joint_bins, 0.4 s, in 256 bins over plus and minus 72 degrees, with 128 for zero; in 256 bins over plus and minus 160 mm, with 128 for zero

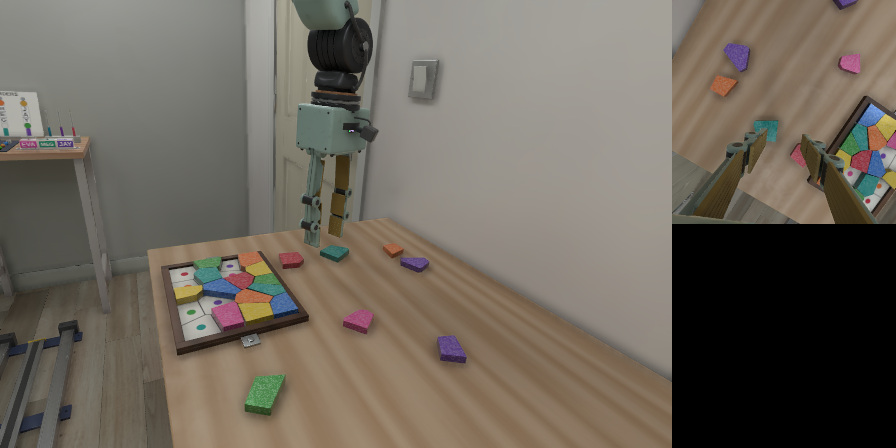R joints -23 49 94 0 39 88, 793 325 73, -2 -1 -100, -91 -42 3, 66. Torso joints 154. Camera 470 -276 356, 47 81 -37, 88 -48 7

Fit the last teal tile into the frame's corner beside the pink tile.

129 134 118 128 132 126 96 128
